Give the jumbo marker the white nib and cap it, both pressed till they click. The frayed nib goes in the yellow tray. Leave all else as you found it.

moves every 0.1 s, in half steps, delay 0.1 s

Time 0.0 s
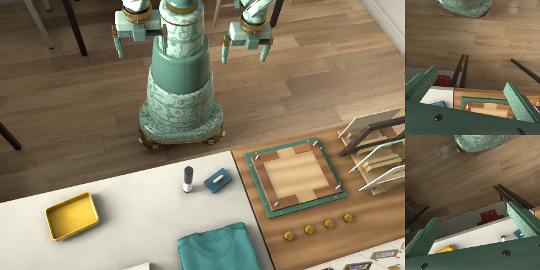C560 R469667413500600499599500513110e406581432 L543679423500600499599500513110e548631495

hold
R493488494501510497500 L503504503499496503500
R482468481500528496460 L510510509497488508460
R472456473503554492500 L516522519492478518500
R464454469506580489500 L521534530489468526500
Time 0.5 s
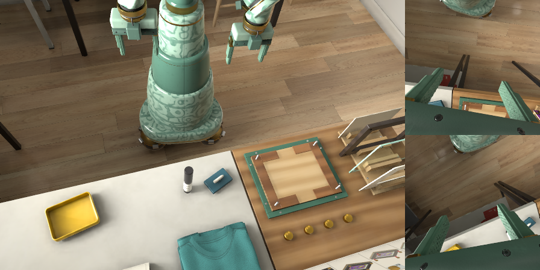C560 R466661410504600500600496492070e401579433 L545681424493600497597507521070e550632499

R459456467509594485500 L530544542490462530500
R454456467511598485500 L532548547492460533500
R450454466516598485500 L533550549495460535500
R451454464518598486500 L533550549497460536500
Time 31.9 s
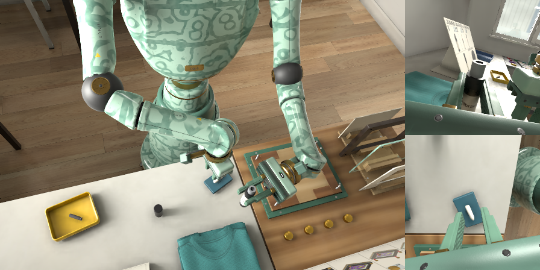C560 R525717346500600501446500584028e457646364 L537691317412500453453500588024e578683415

R526512511
R508504503
hold
hold
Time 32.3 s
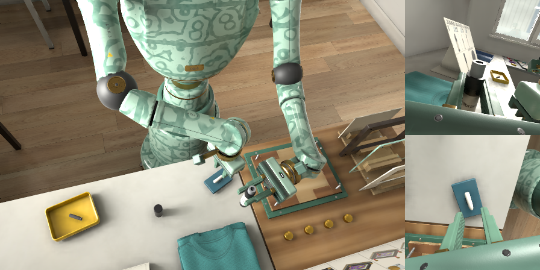C560 R529719347500600501441500581028e460647365 L537691317412500453453500588024e578683415

R503510501498498501485
R504522500498496501500
R506534500500494500500
R508540499500494500500
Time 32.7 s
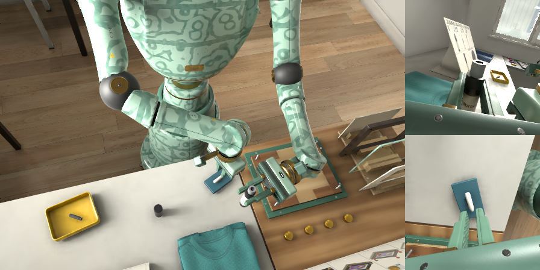C560 R530723347500600500439500579013e462649366 L537691317412500453453500588024e578683415

R506538500
R503532501
R501524502
R498518501
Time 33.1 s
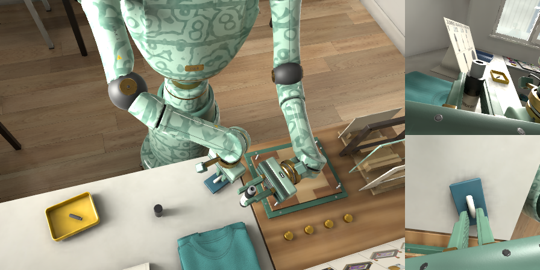C560 R531730347500600500438500578013e466652369 L537691317412500453453500588024e578683415

hold
hold
R498504501500500500487
hold
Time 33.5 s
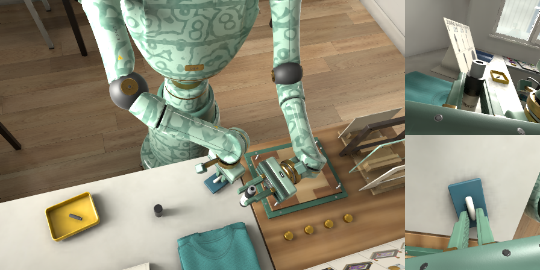C560 R531731347500600500438500578012e466653369 L537691317412500453453500588024e578683415

hold
R498504501
R498504501500500500500
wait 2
R498480501
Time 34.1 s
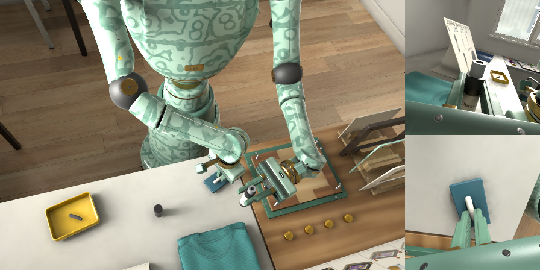C560 R531731347500600500438500578008e466653369 L537691317412500453453500588024e578683415

R497456499499502498500
R491446489497508486500
R481448475495516472500
R469442456496526452500
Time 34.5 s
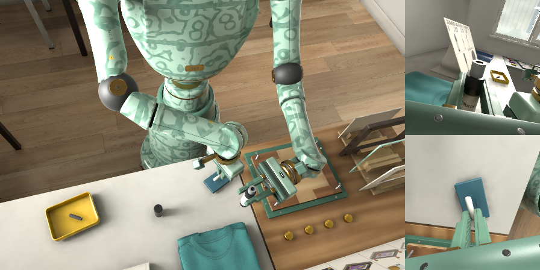C560 R529721345510599497443508582008e455650365 L537691317412500453453500588024e578683415

R463430441496534437500
R468416431499538429500
R478404429502536426500
R498394432506534424500
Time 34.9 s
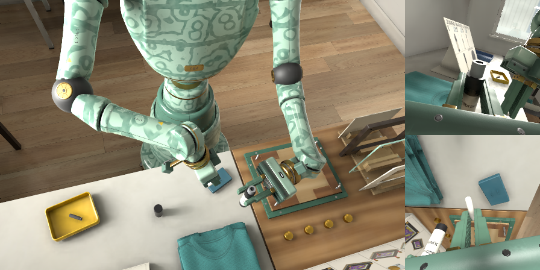C560 R523704331554583489475529593008e428656369 L537691317412500453453500588024e578683415

R518386439510532423500
R541382451514528423500
R559384463516522422500
R573396477518518422500
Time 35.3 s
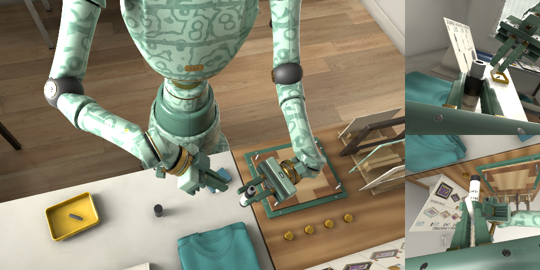C560 R531679321587545481509523597008e426665376 L537691317412500453453500588024e578683415

R575414487519514423500
R561446495517510435500
R542476498515506451500
R524500501508504473500
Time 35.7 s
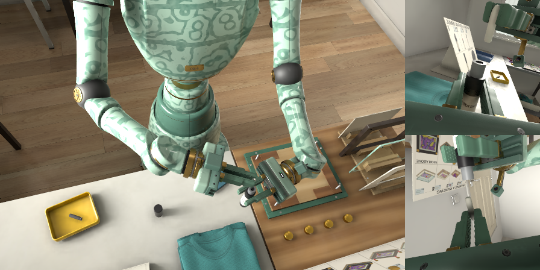C560 R543667319597504478522502598008e440675384 L537691317412500453453500588024e578683415

R510516503503502490500
R501522502501500497500
R499522503
hold
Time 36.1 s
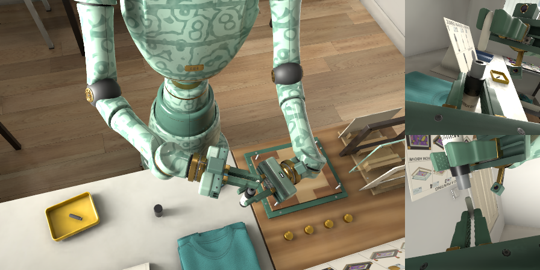C560 R544671319597500478522500597008e443678387 L537691317412500453453500588024e578683415

R500504500
R500500500
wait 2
R496500501
R494500502
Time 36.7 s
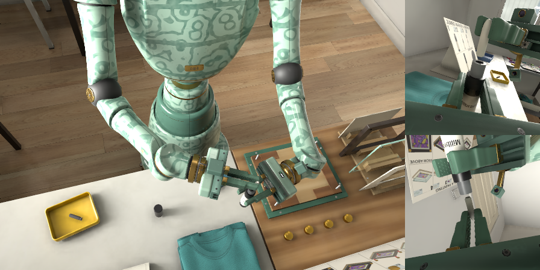C560 R544672319597500478522500597008e443678387 L537691317412500453453500588024e578683415

R496502501
R498504501
R500508500
R501510502
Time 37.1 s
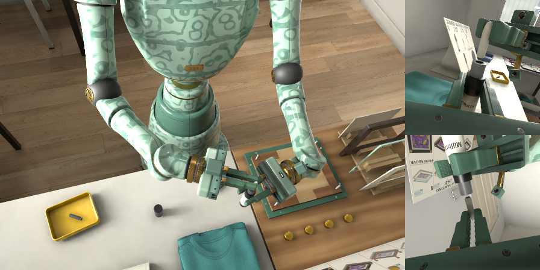C560 R544673319597500478522500597009e443678387 L537691317412500453453500588024e578683415

R499510503
R498510501
R500508500
hold
